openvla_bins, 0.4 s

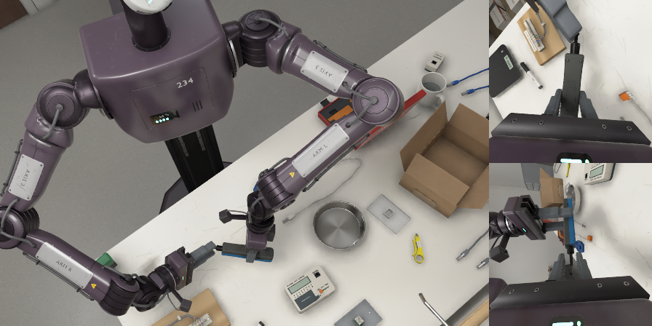R -91 228 1299, 74 -41 54, -13 69 71, 21. L 17 235 1311, -15 69 71, 6 -71 70, 33. Base. Camera 2151, -9 -46 -88

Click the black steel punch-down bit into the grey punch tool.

123 128 127 128 128 128 51 128 128 128 128 128 128 2 128 128 128
